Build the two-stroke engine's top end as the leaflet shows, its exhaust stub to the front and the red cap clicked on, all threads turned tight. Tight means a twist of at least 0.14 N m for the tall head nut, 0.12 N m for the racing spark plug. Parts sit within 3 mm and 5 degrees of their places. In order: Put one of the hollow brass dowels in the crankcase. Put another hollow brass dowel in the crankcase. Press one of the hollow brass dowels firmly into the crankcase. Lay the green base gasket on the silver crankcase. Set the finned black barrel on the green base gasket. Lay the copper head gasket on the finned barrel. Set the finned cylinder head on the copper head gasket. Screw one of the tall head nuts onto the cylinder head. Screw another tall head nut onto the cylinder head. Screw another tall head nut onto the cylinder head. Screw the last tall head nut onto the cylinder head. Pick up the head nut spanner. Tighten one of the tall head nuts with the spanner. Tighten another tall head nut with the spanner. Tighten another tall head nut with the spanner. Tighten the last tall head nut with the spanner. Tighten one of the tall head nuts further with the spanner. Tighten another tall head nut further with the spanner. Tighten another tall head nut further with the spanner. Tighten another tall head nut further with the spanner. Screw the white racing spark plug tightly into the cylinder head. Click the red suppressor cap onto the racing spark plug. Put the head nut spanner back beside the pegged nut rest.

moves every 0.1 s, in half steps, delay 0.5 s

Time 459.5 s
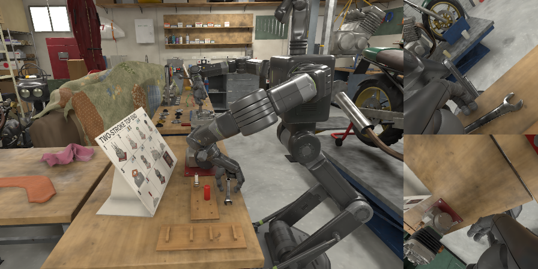C520 R496559582525500403498600500066t515506624i524587625m506588626r490540566l479539559e563523637 L524622443504600499400504507038t515483624i524430625m506430625r490460566l478461559e532538393

L501496498
hold
hold
Lt499500500i499498500m500501500
Lt500506501i498492501m499511495
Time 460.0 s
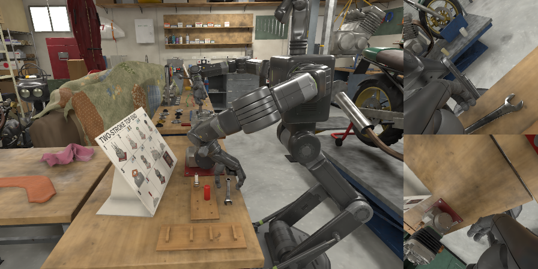C520 R495559582525500403498600500066t515506624i524587625m506588626r490540566l479539559e563523637 L524618443500600500400500507052t515488624i524421625m506421625r490460566l478461559e534536391

Lt500515501i495482501m499526480
Lt500522500i494478499m500531462
Lt500519498i493483497m501522459
Lm501509472
Li498498499m501501489
Lm500500496
hold
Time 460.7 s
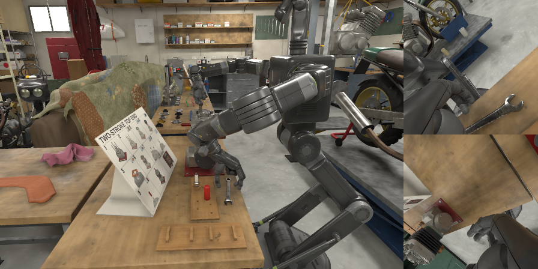C520 R495559582525500403498600500066t515506624i524587625m506588626r490540566l479539559e563523637 L524618443500600500400500507055t515493625i522411627m505435618r490460566l478461559e534536391

Lt500496501i500504501
Lt500490501i500509501
Lt500488501i500511500
Lt500489499i500506499
Lt500490493i500503497
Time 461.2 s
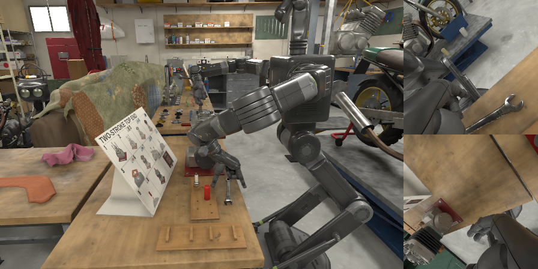C520 R495559582525500403498600500066t515506624i524587625m506588626r490540566l479539559e563523637 L524618443500600500400500507071t515512623i515396624m506456576r490460566l478461559e534536391

Lt500489487i500506490
Lt501489484i501511482
Lt501490489i501510485
Lt501488494i501509492
Lt501491498i501510498
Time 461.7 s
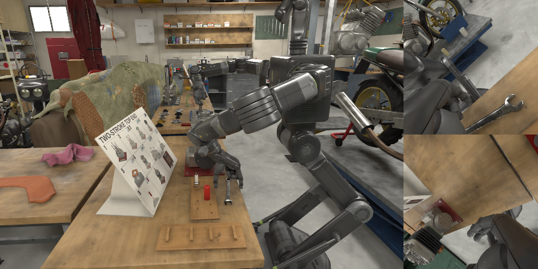C520 R495559582525500403498600500066t515506624i524587625m506588626r490540566l479539559e563523637 L524618443500600500400500507051t515499624i515410626m506456575r490460566l478461559e534536391

Lt500496499i500505499
Li501505500
Lt500501500
Li500503500
Lt501497500
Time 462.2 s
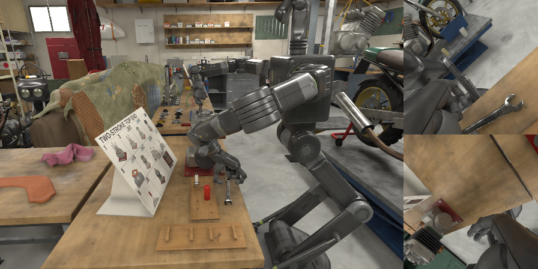C520 R495559582525500403498600500066t515506624i524587625m506588626r490540566l479539559e563523637 L524618443500600500400500507026t516481607i516424608m506456575r490460566l478461559e534536391

Lt500498499i500503499
Lt501491497i502509496m500500497r500500498l501500498
Lt500499500i500501500m501500500r500501500l501500500
Lt500494499i500504499m500500499r500500499l500500499
Lt500502501i499495502m500500502r500500501l500500501
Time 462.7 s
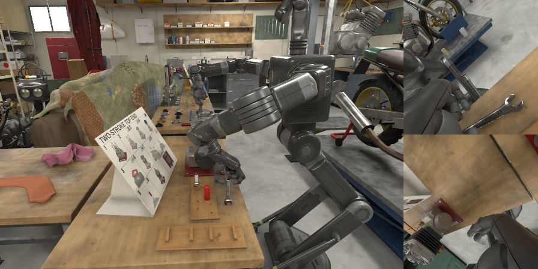C520 R495559582525500403498600500066t515506624i524587625m506588626r490540566l479539559e563523637 L524618443500600500400500507017t517477606i517433608m506456575r490460566l478461559e534536391

Lt500502501
Lm500500501
hold
hold
L498516496500502500500
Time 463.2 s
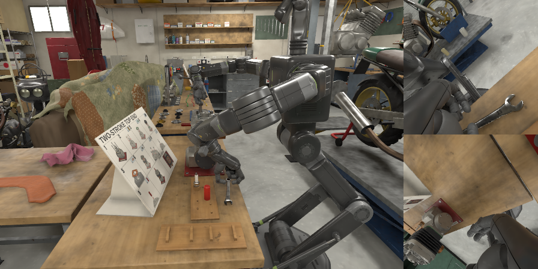C520 R495559582525500403498600500066t515506624i524587625m506588626r490540566l479539559e563523637 L524618443500600500400500507008t517470605i518438606m506457573r490460565l479461559e534536391

L497530493499506497500
L498538492499506497500
L499532494501506498500e492512512
L499524497e494508508
L501516498500502500500e495506507
L501508498e498504503
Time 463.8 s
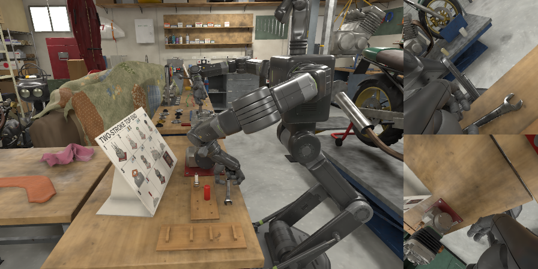C520 R496559582525500403498600500066t515506624i524587625m506588626r490540566l479539559e563523637 L523620443500600500400500508013t517472606i517433608m506457574r490460566l479461559e534536391

L501502498
L501500498
hold
hold
hold
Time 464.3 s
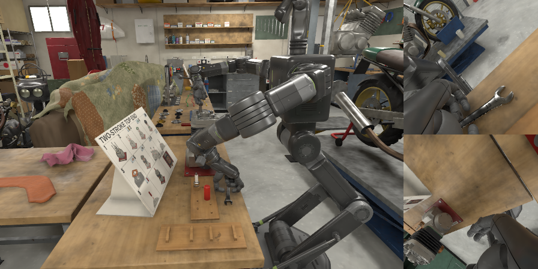C520 R495560582525500403498600500066t515506624i524587625m506588626r490540566l479539559e563523637 L523626442502600500401502511013t517472606i517433608m506457574r490460566l479461559e532539394

Lt500498500i500503500
Lt500495500i500505500
hold
L501500498i500505500
Li500505500
Lt500499500
Lt500498500i500505500
Lt500499500i500500501
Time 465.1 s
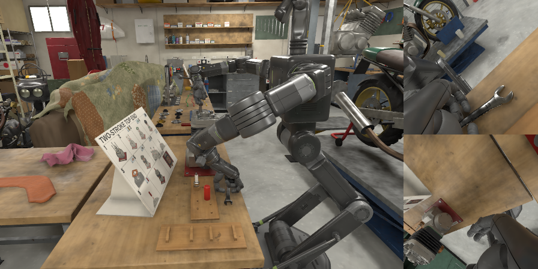C520 R495559582525500403498600500066t515506624i524587625m506588626r490540566l479539559e563523637 L523627442502600500401502511008t517469606i518437608m506457574r490460566l479461559e532539394

Lt500499499i500502499m500500499r500500499
Lt501498498i501503498m500500497r500500497l500500497
Lm500500497l501500497
Lt501497499i501504499m500500497r500500497
Lt500497499m500500497r500500497l501499498
Lm500500497l500500498
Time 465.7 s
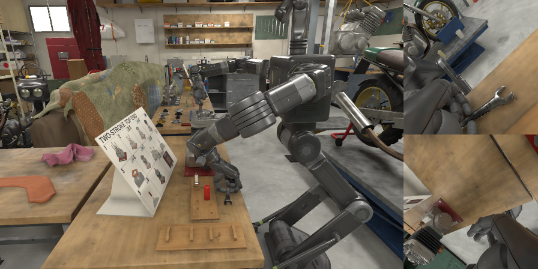C520 R496559582525500403498600500066t515506624i524587625m506588626r490540566l479539559e563523637 L523627442502600500401502511003t517467606i518442608m506457574r490460566l479461559e532539394

Lm500500497r500500497l500500498
Lm500500497l500500498
hold
L501496498i500504498m500499498r500499499l500499499
L501492498
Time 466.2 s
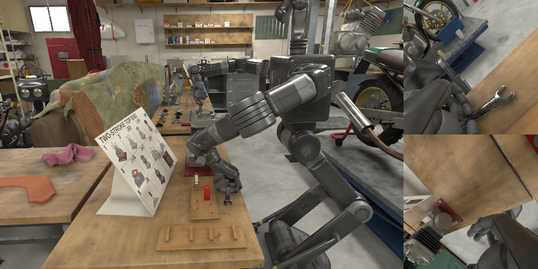C520 R495559582525500403498600500066t515506624i524587625m506588626r490540566l479539559e563523637 L523627442502600500401502511002t518466606i519442608m506457570r490460562l479460556e532539394

L501488498
L501486498m500500499r499499499l500499499
L501484498
L501486498
hold
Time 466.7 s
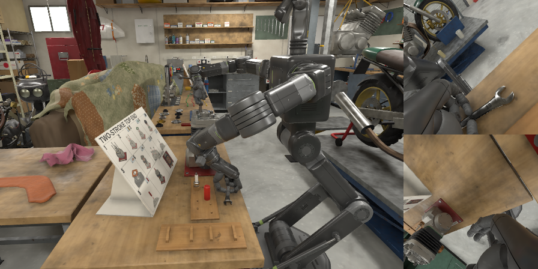C520 R495559582525500403498600500066t515506624i524587625m506588626r490540566l479539559e563523637 L523626442502600500401502511002t518466606i518442608m506456565r490459559l479460553e532539394

hold
hold
Lt500496498r500499499
Lt500494497i501505498
L503498499m500499499r500499499l500500499
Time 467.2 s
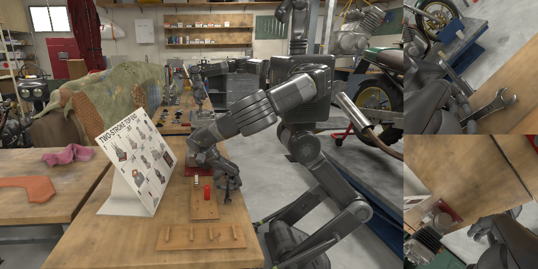C520 R495559582525500403498600500066t515506624i524587625m506588626r490540566l479539559e563523637 L523624442502600500401502511002t518466606i519443607m506456564r490459558l478459552e532538393

Lt501492496i501506497r500499499
Li501506498
hold
hold
L500490500500486500500
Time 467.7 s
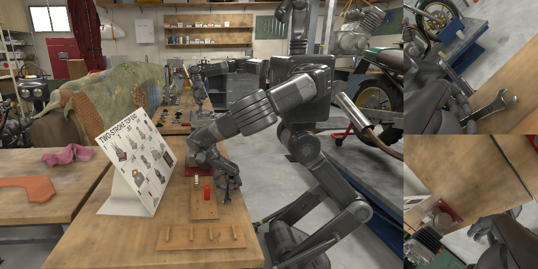C520 R495559582525500403498600500066t515506624i524587625m506588626r490540566l479539559e563523637 L523623442502600500401502511002t517466607i519444607m506456564r490458557l478458552e532538393

L496482502502470501500
L492484504504460501500
L491492506504458501500
L492498509504456501500e516500484
L492500509504456501500e516496484
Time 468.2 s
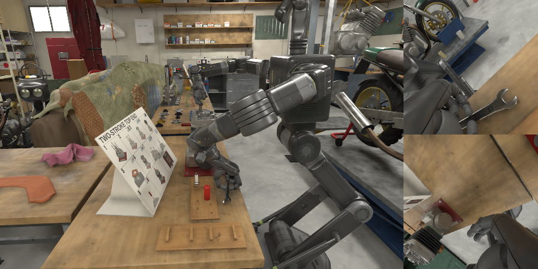C520 R495559582525500403498600500066t515506624i524587625m506588626r490540566l479539559e563523637 L523623442502600500401502511002t517466607i519445607m506455563r490457556l478459551e532538393

L492500509504456501500e520498482
L492500509503456502500
L492500509503456502500
L490502508505460503500
L494506505503472502500
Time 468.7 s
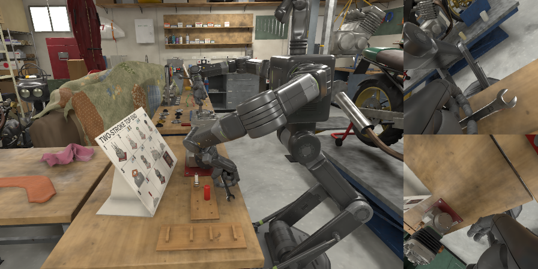C520 R495560582525500403498600500066t515506624i524587625m506588626r490540566l479539559e563523637 L521621444501600503402502478002t517466607i519445607m506455563r490457556l478459551e536538389

L498512503502486501500
L502514501
L500514500502498501500
L501510498
hold
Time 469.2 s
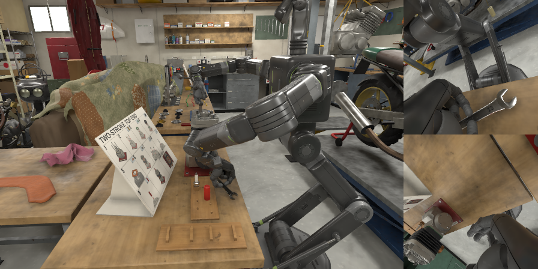C520 R495559582525500403498600500066t515506624i524587625m506588626r490540566l479539559e563523637 L518622446498600506416502446002t517466607i519445607m506455563r490457556l478459551e541538385

hold
hold
Lt501494497i500504499
Lt500498499i500501500
Lt500501500i500500499
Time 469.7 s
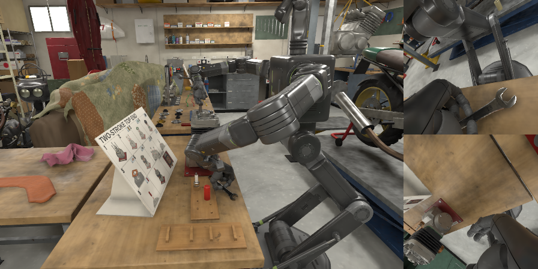C520 R496559582525500403498600500066t515506624i524587625m506588626r490540566l479539559e563523637 L518625447498600506418502442002t517466607i519444607m506455563r490457556l478459551e542540385

Lt500502500i500499499
Lt500503500i500499499
Lt500503500i500498499
Lt500505500i499494500m500501502r500501501l500501501
Li499493500m500501505r500502504l501501504
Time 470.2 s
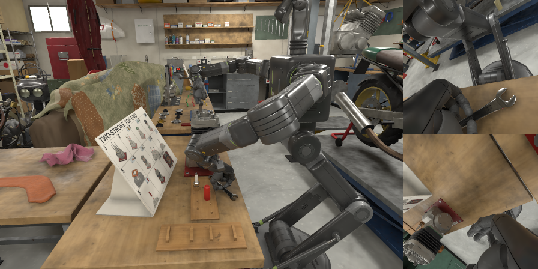C520 R496559582525500403498600500066t515506624i524587625m506588626r490540566l479539559e563523637 L518625447497600506418502442002t517466606i518443608m506455563r490457556l478459551e542540384

Lm500500506l500501503
Lm500500506r500503504l501501505
Lm500500505r500501505
Lm500501504l501501504
Lr500499503l500500502
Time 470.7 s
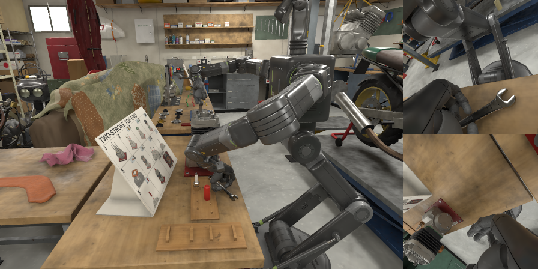C520 R495559582525500403498600500066t515506624i524587625m506588626r490540566l479539559e563523637 L518625447498600506418502443010t517471606i518438607m506456565r490458557l478459552e542540385

hold
L501496498r500500501l500500501
L501484498m500500501r500500501
L502468497
L502456494501500498500
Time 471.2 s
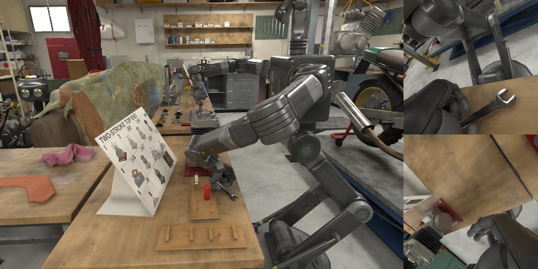C520 R495559582525500403498600500066t515506624i524587625m506588626r490540566l479539559e563523637 L518625447498600506418502443013t517473606i517434607m506457573r490460565l479461559e542540385

L501454491502500497500
L500466493
Le497488501
hold
hold
hold
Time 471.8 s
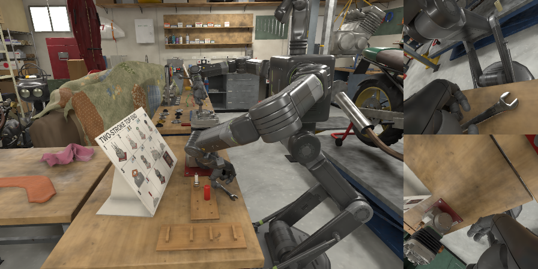C520 R495559582525500403498600500066t515506624i524587625m506588626r490540566l479539559e563523637 L518621446498600506418502443012t517473606i517434607m506457574r490460566l478461560e544538383

Lt500500502i500498503
Lt501506509i499491511m499499511
Lt501520517i500476517m498490532
Lt500532515i503467513m499462547
Lt498531506i506473504m501439536
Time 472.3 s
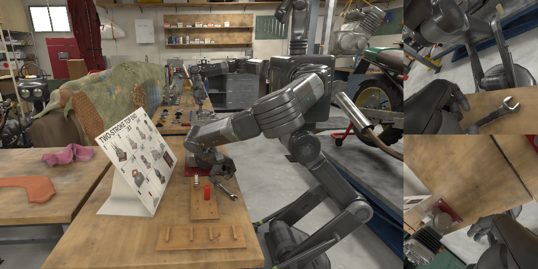C520 R495559582525500403498600500066t515506624i524587625m506588626r490540566l479539559e563523637 L518616446499600507418503443012t517473606i517434607m506457574r490460566l478461560e544535382

Lt497518500i506487499
Lt498508498i504496499m501473501
Lt499503499m500492499
hold
Lt500499501i500501500m500501500
Lt500489501i500506501m500506500
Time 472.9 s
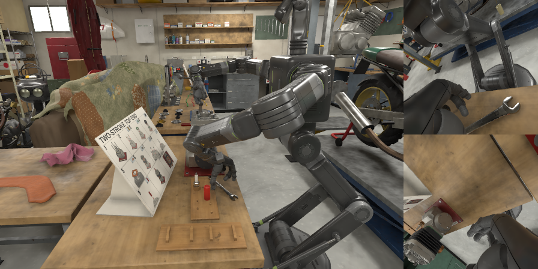C520 R495559582525500403498600500066t515506624i524587625m506588626r490540566l479539559e563523637 L518616446499600507418503443080t517504625i520398625m505421624r490460566l478461560e544535383

Lt500483501i500511501m500512500
Lt500488501i500514501m500512500
Lt500493501i500512500m500512500
Li500511500m500512500
Lt500499498i500510500m500512500
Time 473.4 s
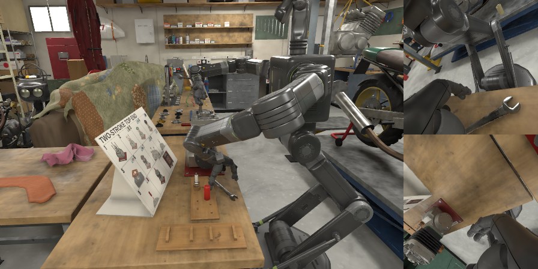C520 R495559582525500403498600500066t515506624i524587625m506588626r490540566l479539559e563523637 L518616446499600507418503443096t515512623i524395624m506394625r490460566l478461560e544535383

Lt500494499i500511500m500512500
Lt500491500i500511500m500512500
Lt500490500i500512500m500512500
Lt500489500i500506500m500505500
Lt500490500i500505500m500504500
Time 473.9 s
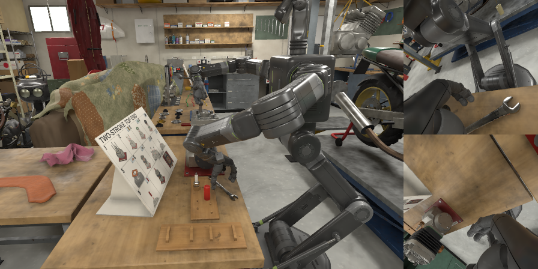C520 R495559582525500403498600500066t515506624i524587625m506588626r490540566l479539559e563523637 L518616446499600507418503443068t515496625i524414626m506412625r490460566l478461560e544535383

Li500502500m500501500
Lt501486497i499510498m500510497r500500499l501500499
Lt500498500i500501500m500501500r500500501l501500500
Lt500493498i500502499m500502499r500499500
Lt499502501i501496500m500496501r500500501
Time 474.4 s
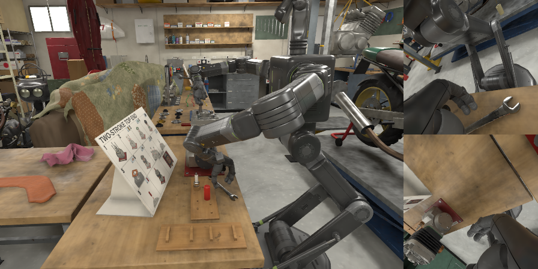C520 R495559582525500403498600500066t515506624i524587625m506588626r490540566l479539559e563523637 L518616446499600507418503443039t515484625i524431626m506430625r490460566l478461560e544535383

hold
Li500497501
hold
hold
L499512502500506500500t500498500i500502500m500502500
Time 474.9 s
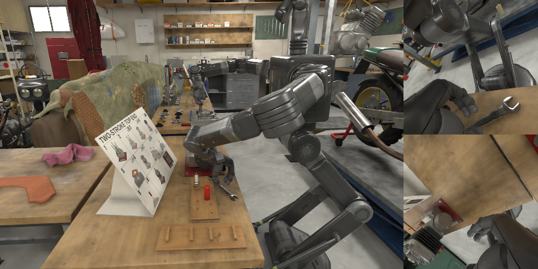C520 R495559582525500403498600500066t515506624i524587625m506588626r490540566l479539559e563523637 L518616446499600507418503443023t515473624i523436625m506435625r490460566l479461560e544535383

L497524505500512500500t501492498i500504499m500502499r500500499l500500499
L497528505t500498500i500502500m500501500l500501500
L499522502500506500500m500501500l500501500
L501512498l500500501
Ll500499500
hold
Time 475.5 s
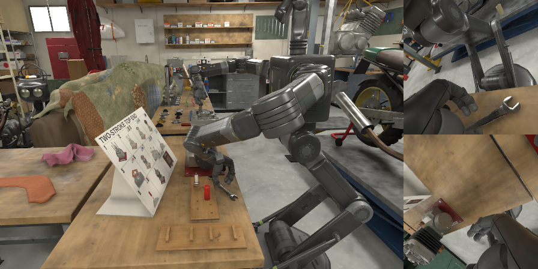C520 R496559582525500403498600500066t515506624i524587625m506588626r490540566l479539559e563523637 L518617446499600507418503443026t515474624i523433626m506433625r490460567l479461560e544536383

Lm500500501
hold
Lt501495500i500506500m500504500
Lm500505500
Lt500495500i500506500m500505500
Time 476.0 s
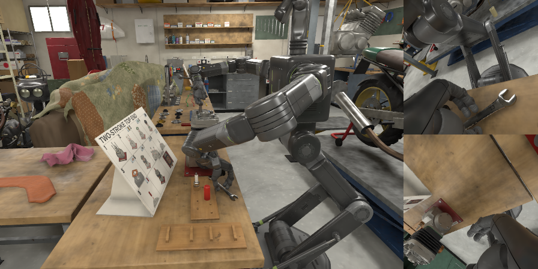C520 R495559582525500403498600500066t515506624i524587625m506588626r490540566l479539559e563523637 L518622446500600507415503448022t515471624i524435626m506435625r490460566l479461560e541538385

Lt500495500i500506500m500505500
Lt500495500i500507500m500505500
Lt500499499i500501499m500506499
Lt500494498i499504498m500502499
Lt501488496i499506497m500503497r500500498l500500498
Lt502482495i498508498m500505497r500500497l501500497
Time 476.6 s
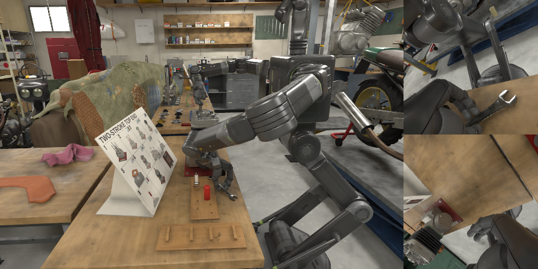C520 R495559582525500403498600500066t515506624i524587625m506588626r490540566l479539559e563523637 L518622446500600507415503448013t515468625i524441626m506440626r490460566l479461560e541538385

Li498508497r500500497
Lt502484495r500500497l501499497
Li499509497m499506497r500500497
Lr500500497l500500498
Lr500500497l500500498
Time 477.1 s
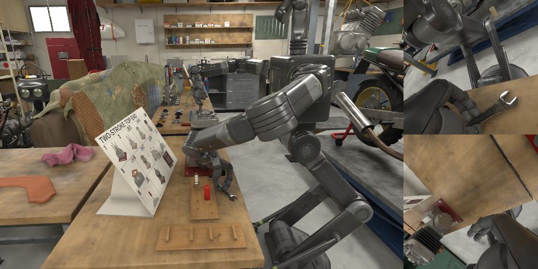C520 R495559582525500403498600500066t515506624i524587625m506588626r490540566l479539559e563523637 L518622446500600507415503448010t515467624i524443626m506442625r490460564l478461558e541538385

hold
Lr500499498l500499498
L500494500
L500486500
L500476500r499499499l500499499
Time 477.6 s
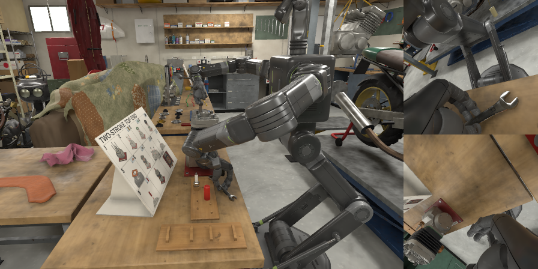C520 R495559582525500403498600500066t515506624i524587625m506588626r490540566l479539559e563523637 L518622446500600507415503448009t515466625i525443626m506442625r490460560l479460554e541538385

L501472498
L501468498
L501468498r500499499l500500499
L501476498
hold
hold
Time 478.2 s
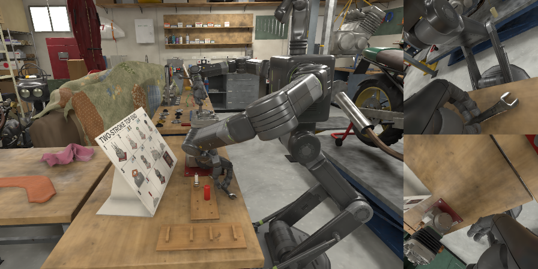C520 R495559582525500403498600500066t515506624i524587625m506588626r490540566l479539559e563523637 L518619446500600507415504448009t515466625i525443626m506442625r490459557l478458552e542537385

hold
L500474500
L501446503
L499412504498502499500e505462493
L499396504e503456495
L498384503498504499500e507456493
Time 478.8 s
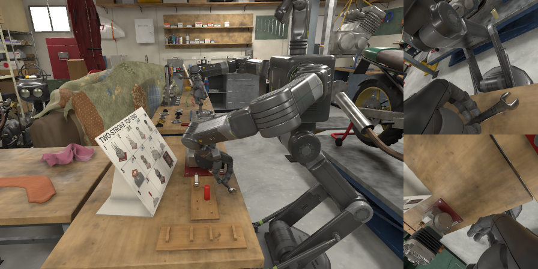C520 R495559582525500403498600500066t515506624i524587625m506588626r490540566l479539559e563523637 L518614446500600507415503448009t515466625i525443626m506442625r490458556l478458551e543535383

L499382504e510458492
L501384503498504499500e504460498
L499384504e502456501
L497384508498504499500
L496386517498504499500t503484495i497510496r500499500
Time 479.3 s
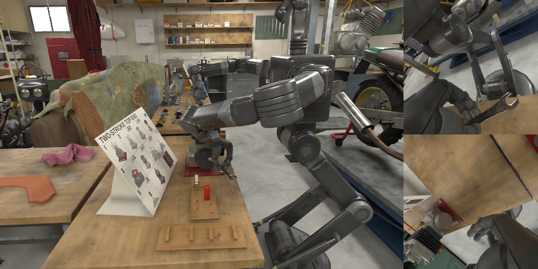C520 R495559582525500403498600500066t515506624i524587625m506588626r490540566l479539559e563523637 L517598447500600506414503449009t515466625i525443626m506442625r490458556l478458551e544530382

L493398539497504498500
L486412563497504498500e451456547
L482434590497506498500e432460567
L479456605497508498500e425466582
L478470613498508499500e426470590
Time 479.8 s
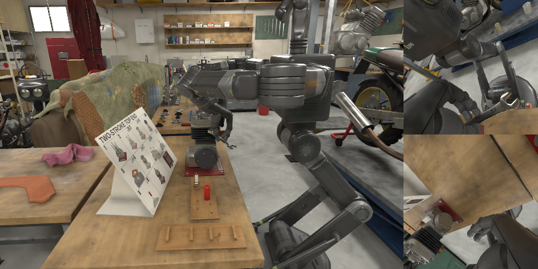C520 R495559582525500403498600500066t515506624i524587625m506588626r490540566l479539559e563522637 L517570448500600505413503451009t515466625i525443626m506442625r490458556l478458551e545520382

L477478615498506499500e433472595
L477484615498506499500e437484600
L479488616e442488606
L479496616500504500500e450492609
L480502615502504501500e458498607
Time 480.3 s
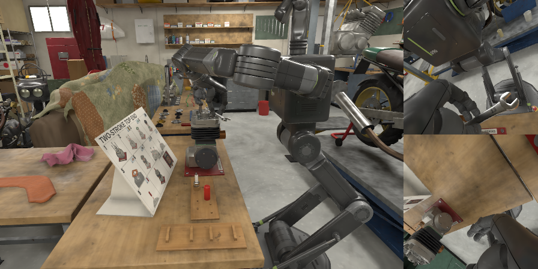C520 R495559582525500403498600500066t515506624i524587625m506588626r490540566l479539559e563523637 L513554467503600502411503455009t515466625i524443626m506442625r490457556l478458551e533511394

L480500615502504501500e464500613
L480502615502504501500e470504618
L480502610501504503500e479502619
L480506603501504503500e487508615
L485516582e492516594
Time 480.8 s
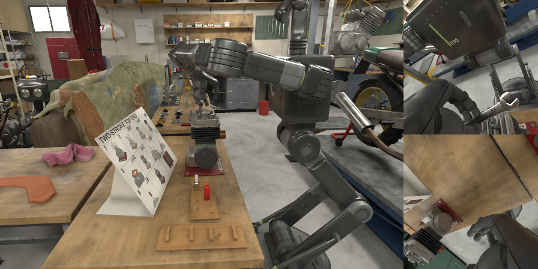C520 R495560582525500403498600500066t515506624i524587625m506588626r490540566l479539559e563523637 L507551495504600501409504459009t515466625i524443626m506442625r490457556l478458551e518506418

L490530556502502501500e496518565
L496538531e496520538
L500540517
L502536508
L502526504
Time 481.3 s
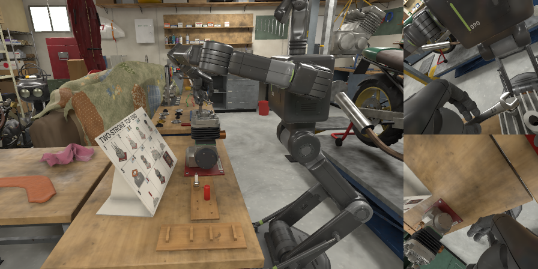C520 R495560582525500403498600500066t515506624i524587625m506588626r490540566l479539559e563523637 L502552521503600501407503462009t515466625i524443626m506442625r490457556l478458551e512507445

L501514498
hold
L502498497
hold
hold
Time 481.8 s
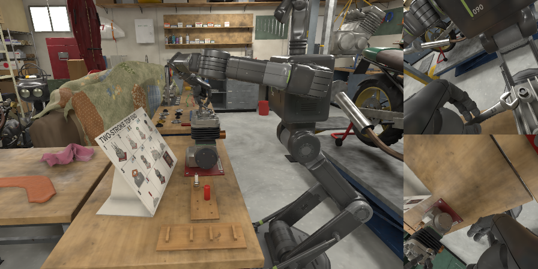C520 R495559582525500403498600500066t515506624i524587625m506588626r490540566l479539559e563523637 L500561528503600501407503463009t515466625i524443626m506442625r490457556l478458551e511512455

hold
hold
L504496498
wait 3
L505500489
L508502481500498500500
L509500477
L508498481
